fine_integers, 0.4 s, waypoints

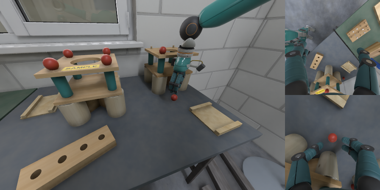R 352 -456 74, 0 0 -100, -16 99 0, 48, tips 0 -33 145, 12 32 146, -12 32 146. L 428 332 294, 0 0 -100, 94 34 0, 126, tips 0 75 146, 12 -74 147, -12 -74 147. Base. Head -43 34. Camera 172 -60 306, 60 -56 -57, -68 -73 0
35171,-45587,7362,-2459,31301,20,4760,0,-3280,14532,1152,3156,14645,-1152,3223,14649,42847,33175,29389,17975,25729,-4,12610,0,7493,14551,1152,-7433,14680,-1151,-7418,14692,0,0,0,-7514,6008

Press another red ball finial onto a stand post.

35204,-45603,4842,-2457,31306,19,4791,0,-3290,14529,1151,3123,14633,-1152,3193,14581,42855,33179,29384,17975,25734,-9,12610,0,7526,14593,1151,-7352,14686,-1151,-7408,14699,-5,6,-2,-7493,6008
